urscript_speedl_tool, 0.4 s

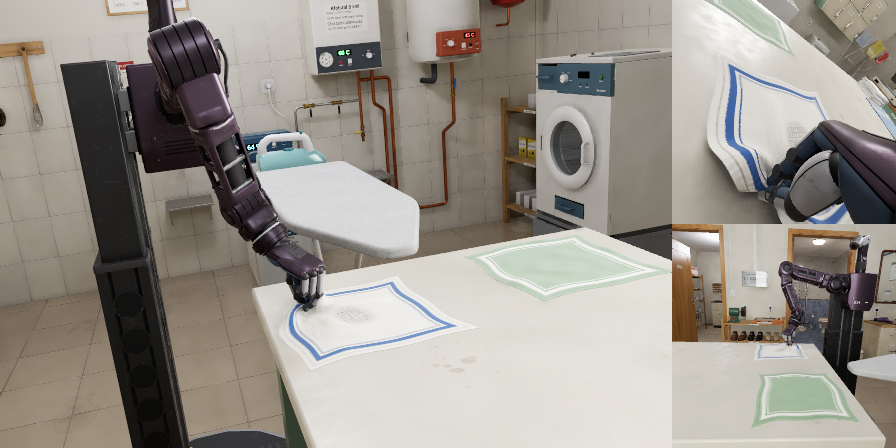R -82 412 962, 0 100 0, 93 0 -37, 0, tips 13 26 103, 19 34 102, 4 35 103, -8 35 48, -18 35 43. Camera 425, -3 27 96, 100 9 0

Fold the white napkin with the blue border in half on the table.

speedl(in_tool([-0.001, 0.021, -0.042, 0.00, 0.00, 0.00]), a=5)
rq_move(255)
set_thumb([0.000, 0.000, 0.000])
set_index([0.000, 0.000, 0.000])
set_middle([0.000, 0.000, 0.000])
set_ring([0.000, 0.004, -0.004])
set_little([0.000, 0.000, 0.000])
